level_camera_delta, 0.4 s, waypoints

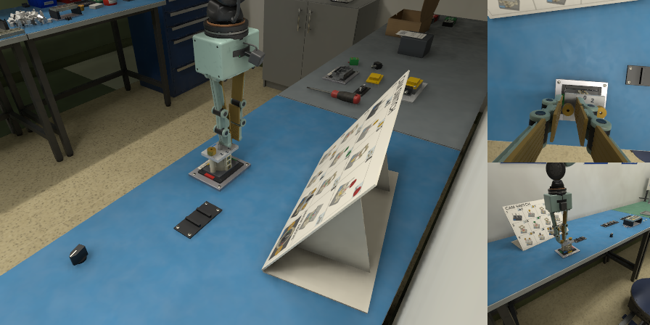R -36 450 732, 0 100 0, -65 0 -76, 25. Base. Camera 553, 0 59 81, 100 1 0

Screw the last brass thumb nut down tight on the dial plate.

R502490504500438500500 B500500500
